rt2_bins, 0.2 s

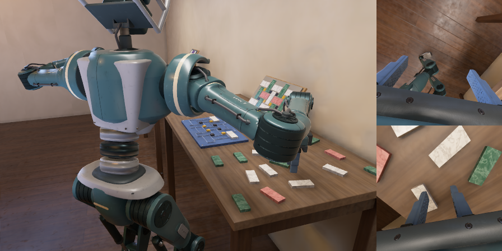R 200 -495 50, 0 0 -100, 94 35 0, 41. L 293 411 151, 0 0 -100, 86 -50 0, 110. Base. Camera -614 -585 485, 81 47 -36, 49 -87 -3

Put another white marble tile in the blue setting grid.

0 113 109 123 129 127 153 160 128 128 128 128 128 128 0 128 128 128
